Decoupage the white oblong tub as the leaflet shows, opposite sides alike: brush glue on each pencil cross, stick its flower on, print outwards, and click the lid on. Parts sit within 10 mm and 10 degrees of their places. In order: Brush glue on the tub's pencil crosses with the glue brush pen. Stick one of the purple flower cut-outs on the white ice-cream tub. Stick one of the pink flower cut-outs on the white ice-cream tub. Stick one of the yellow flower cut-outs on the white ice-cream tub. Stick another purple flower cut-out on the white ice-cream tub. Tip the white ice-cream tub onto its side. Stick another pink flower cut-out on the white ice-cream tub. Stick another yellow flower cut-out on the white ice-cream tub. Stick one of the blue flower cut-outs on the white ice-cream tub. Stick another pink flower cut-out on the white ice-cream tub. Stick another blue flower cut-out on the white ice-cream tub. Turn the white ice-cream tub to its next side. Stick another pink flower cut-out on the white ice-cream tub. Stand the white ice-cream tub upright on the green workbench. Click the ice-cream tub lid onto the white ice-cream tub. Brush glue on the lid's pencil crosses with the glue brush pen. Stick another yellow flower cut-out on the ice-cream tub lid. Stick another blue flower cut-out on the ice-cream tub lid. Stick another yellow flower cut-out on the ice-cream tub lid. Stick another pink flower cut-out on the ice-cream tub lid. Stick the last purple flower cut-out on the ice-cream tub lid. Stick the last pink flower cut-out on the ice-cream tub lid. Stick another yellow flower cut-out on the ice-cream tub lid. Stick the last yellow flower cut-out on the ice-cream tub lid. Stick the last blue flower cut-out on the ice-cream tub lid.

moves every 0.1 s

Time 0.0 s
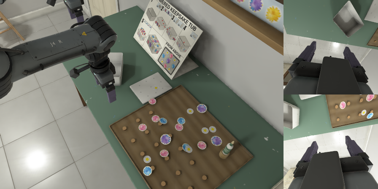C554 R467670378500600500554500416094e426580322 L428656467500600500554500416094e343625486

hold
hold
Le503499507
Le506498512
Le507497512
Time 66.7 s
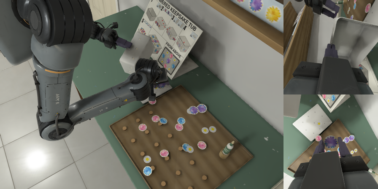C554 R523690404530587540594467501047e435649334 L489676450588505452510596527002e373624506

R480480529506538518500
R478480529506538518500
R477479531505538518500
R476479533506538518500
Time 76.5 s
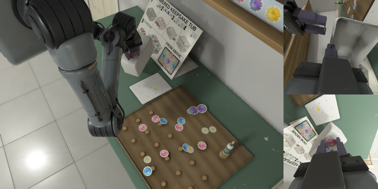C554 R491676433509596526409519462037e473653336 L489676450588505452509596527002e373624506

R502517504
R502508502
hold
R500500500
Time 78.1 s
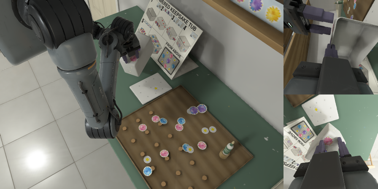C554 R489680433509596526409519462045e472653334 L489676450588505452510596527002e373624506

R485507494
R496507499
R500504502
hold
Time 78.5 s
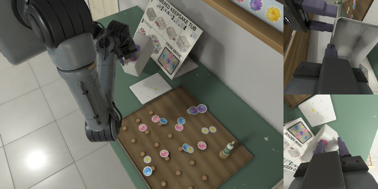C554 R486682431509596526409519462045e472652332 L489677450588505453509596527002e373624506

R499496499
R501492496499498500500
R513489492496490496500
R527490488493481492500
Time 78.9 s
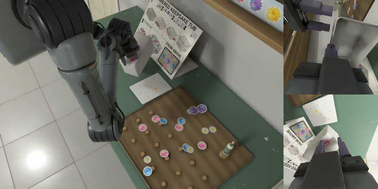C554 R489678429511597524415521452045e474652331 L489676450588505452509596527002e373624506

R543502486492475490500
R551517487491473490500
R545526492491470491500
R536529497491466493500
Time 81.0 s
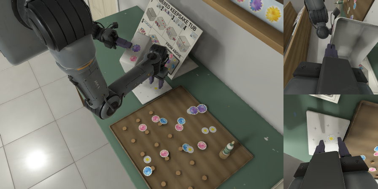C554 R520724428500600500582500443042e469654356 L489677450588505452509596527002e373624506

R500517498
R500513500
R500509500
R500505500
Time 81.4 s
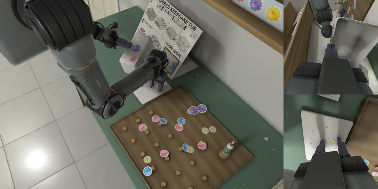C554 R520729428500600500582500443042e470654356 L489676450588505452509596527002e373624506

hold
hold
R500503499500501500486
hold
hold
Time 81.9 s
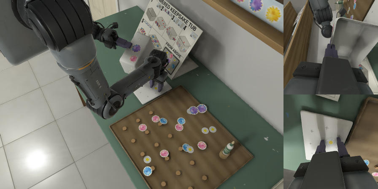C554 R520729428500600500582500442033e470654356 L489677450588505452509596527002e373624506

R500503499500500500500
hold
hold
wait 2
R499493500
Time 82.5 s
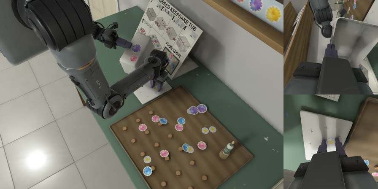C554 R520729428500600500582500442031e470654356 L489677450588505452510596527002e373624506

R499481500501501500500
R497467500503508500500
R496456501506517500500
R494449501510526500500
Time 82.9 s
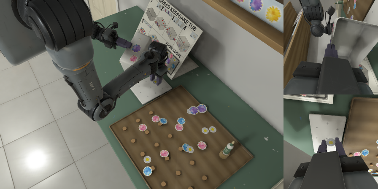C554 R518713428501600508570505429031e463654354 L489676450588505452510596527002e373624506

R492446501513533501500
R491446502514537501500
R492447504514538500500
R492450507513537500500
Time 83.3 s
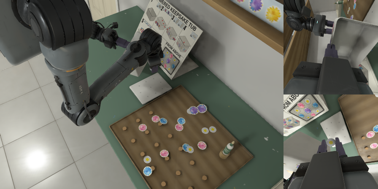C554 R515689430510596526522523405031e451654349 L489676450588505452509596527002e373624506

R491454511513535501500
R486455519509530504500e533501489
R480456528503524508500e543501513
R477462539500521510500
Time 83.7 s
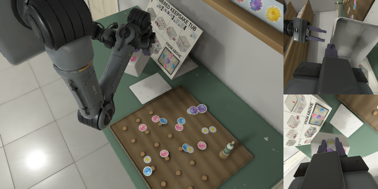C554 R509671437516594530482533407031e465654345 L489677450588505453509596527002e373624506

R475470545500518511500
R478483541500514510500
R484493531499510507500
R492498516499505504500
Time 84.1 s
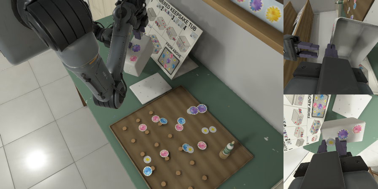C554 R499663455509596526456527414031e474652363 L489676450588505452509596527002e373624506

R497500505
R499501500
R500500500
R501502501
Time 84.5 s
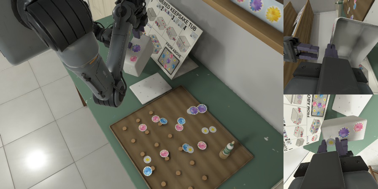C554 R499663456508596526456527414031e474652364 L489676450588505452509596527002e373624506

R501512504
R500523508
R500522508
R501516505
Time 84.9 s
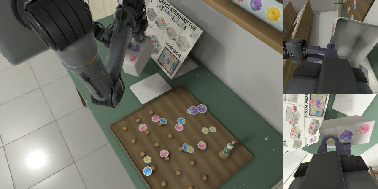C554 R499671459508596526456527414031e472652364 L489676450588505452509596527002e373624506

R501508502
hold
R500500500
hold
R500500500500500500527
R500500500
hold
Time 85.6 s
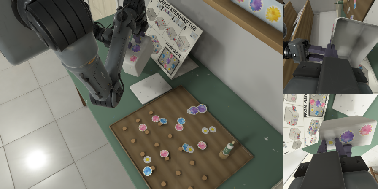C554 R499673459508596526456527414031e471653364 L489676450588505452509596527002e373624506

hold
hold
hold
hold
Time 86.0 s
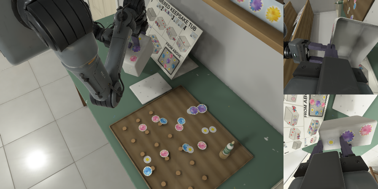C554 R499673459508596526456527414058e471653364 L489676450588505452509596527002e373624506

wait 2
R500498500
R499497497
R492502485
R486508475
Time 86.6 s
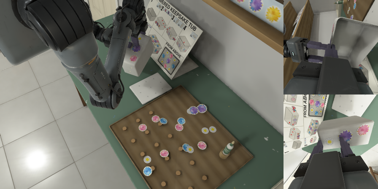C554 R499672458509596526456527415058e471653361 L489676450588505452510596527002e373624506

R490510482
R498508496
R501504502
R501501501
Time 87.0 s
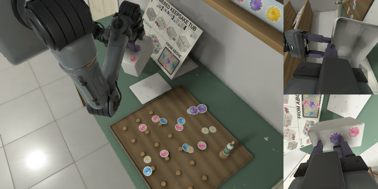C554 R495675452508596526456527415058e469654356 L489677450588505453509596527002e373624506

R500497498
R501492496500500499500
R510487490499497496500
R522487482497494493500
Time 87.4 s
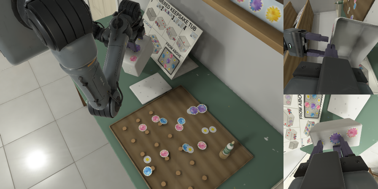C554 R496673450510596526457528414058e472654354 L489676450588505452510596527002e373624506

R537499474496493491500
R548511470496493490500
R552516469496493490500
R552518469496493490500 L500500501499500500500
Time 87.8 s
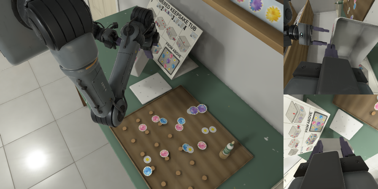C554 R517675437522595522472528408058e475653345 L489677450588505452509596527002e373624506

R551520469496493490500 L502499504493500504500
R550522469496492491500 L504498507487501507500
R548524469495487496500 L505498509485501508500
R545527469494481501500 L505498510484500509500
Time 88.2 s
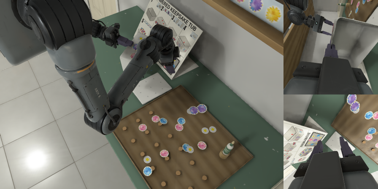C554 R539684423529594520490524403058e469654343 L491676452587504451501599511002e373624506

R541531469493477504500 L504500509484500509500
R539534468492476506500 L505501509484500509500
R538534468492476507500 L506501508484500509500
R537534468492476506500 L506501509484500509500
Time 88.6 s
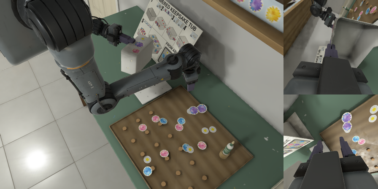C554 R555697410516597518520514403058e468653361 L492676456586504450488599488002e373625506

R536535468492476506500 L505502509484500508500
R534534470493477506500 L504504507485500508500
R526532478495483504500 L505505508485500509500
R516528487497491502500 L504504508485500508500
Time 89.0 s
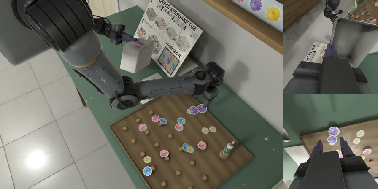C554 R572715396501600509554508416058e487650361 L495678460586504449474589462002e374626505

R506517494498496501500 L501502505491500505500
L500501501
hold
R500500501
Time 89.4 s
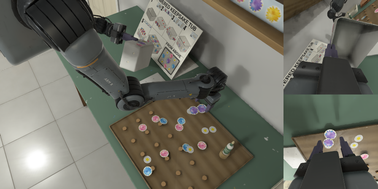C554 R573719394499600508557507418058e491649360 L495678461586503448470584455002e374627504

R498501501500502500500 L500500501499500501500
R491501501498509500500 L502502503493500504500
R483502500496516500500 L503505506487500507500
R480503500495518501500 L503507506484500508500
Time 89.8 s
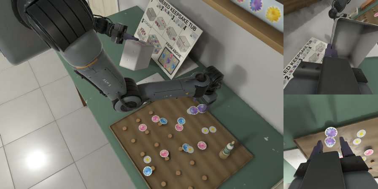C554 R569720394500600505545504411058e487650359 L496679463585503448465577447002e375628503

R483502500495517501500 L503507506485500508500
R491501500497510500500 L503504504491499505500
hold
hold
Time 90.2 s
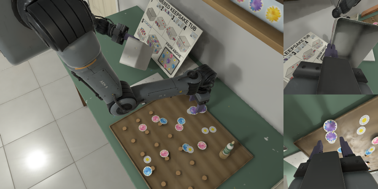C554 R565720394500600500530500405058e483651357 L497681465585502448460566436002e375630502

L500499500500500500500
hold
L500500500
R495505501 L501502501496500502500
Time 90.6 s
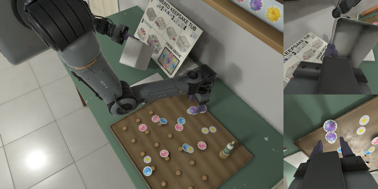C554 R565720394500600500530500405058e484651357 L497681465585502448460566436002e375629502

R485514502499501500500 L502505503489500506500
R488519501 L502508504485500508500
R506515498 L501509504484501509500
R517511497501499500500 L503508505484500509500
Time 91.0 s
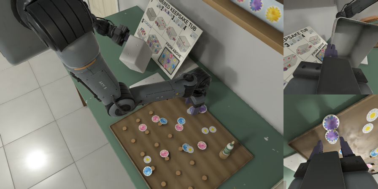C554 R562727394500600499530499404058e483651356 L497685466585501447453546425002e377632499

R511512498 L504508504484500508500
R501511499 L501508502488500506500
L499504501495500504500
R500502500 L500500501499500501500
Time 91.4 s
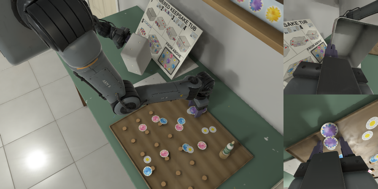C554 R565730394500600500530500405058e487650357 L498687467585500447449528419002e378634497

hold
hold
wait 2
R500502500500500500486
hold
